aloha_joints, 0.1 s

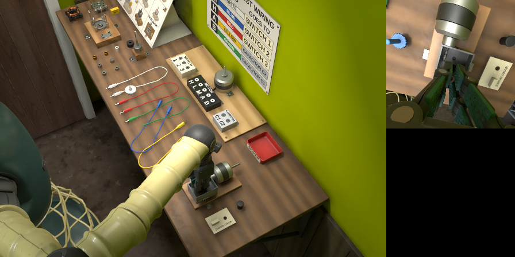R joints 145 47 39 111 -59 -75 33, 670 -287 79, 0 0 -100, 18 -98 0, 7. Torso joints 401. Camera 473 -914 1246, 17 57 -80, 95 -31 -2
[2.530, 0.813, 0.683, 1.929, -1.024, -1.311, 0.570, 0.06, 0.401]

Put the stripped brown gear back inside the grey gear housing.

[2.526, 0.814, 0.678, 1.934, -1.030, -1.302, 0.571, 0.00, 0.401]
